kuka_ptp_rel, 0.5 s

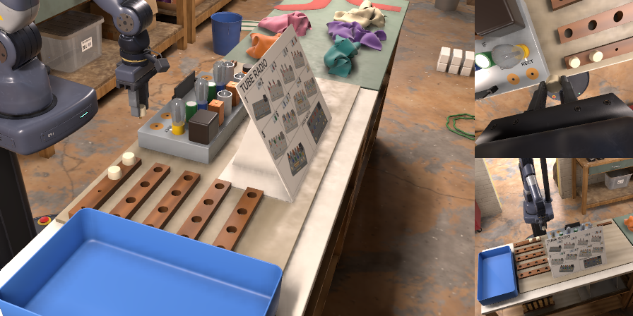R joints -11 21 111 0 48 4, 386 66 149, 0 0 -100, 12 -99 0, 30. Torso joints 513. Base. Camera 1073 -789 750, -36 74 -57, 89 46 4

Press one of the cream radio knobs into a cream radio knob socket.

PTP_REL {A1 -18.42, A2 2.75, A3 -6.57, A4 -0.55, A5 3.88, A6 19.18}
GRIP(1.5)
